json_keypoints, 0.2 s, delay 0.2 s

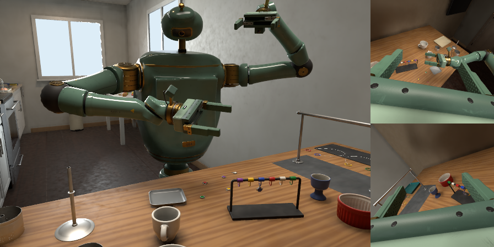R 536 -71 225, 71 70 -5, 64 -68 -36, 110. L 376 140 498, 60 -72 -34, -75 -66 6, 110. Camera 1128 -429 366, -90 38 -22, 39 92 0
{"right": {"points": [450.2, -155.0, 231.5, 494.2, -26.9, 248.2, 577.3, -115.3, 201.6]}, "left": {"points": [303.4, 226.6, 539.1, 326.8, 97.4, 502.2, 424.7, 182.6, 494.8]}}

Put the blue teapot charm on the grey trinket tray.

{"right": {"points": [446.1, -159.5, 212.8, 501.4, -34.8, 216.9, 575.4, -134.1, 177.3]}, "left": {"points": [303.2, 226.6, 539.1, 326.6, 97.3, 502.1, 424.5, 182.5, 494.7]}}
